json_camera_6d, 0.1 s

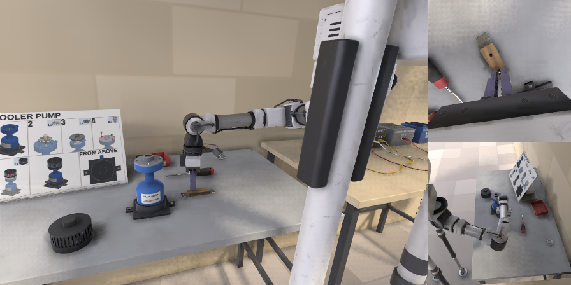R -76 152 837, -4 95 30, 7 31 -95, 8. Base. Camera 441, 4 -95 -31
{"arm": {"position": [-0.076, 0.152, 0.837], "rotation": [0.997, 0.015, 0.074, 0.066, 0.305, -0.950], "gripper": 0.008}, "base": [0.000, 0.000, 0.000]}

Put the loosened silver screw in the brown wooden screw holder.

{"arm": {"position": [-0.076, 0.156, 0.838], "rotation": [0.997, 0.015, 0.075, 0.067, 0.306, -0.950], "gripper": 0.005}, "base": [0.000, 0.000, 0.000]}
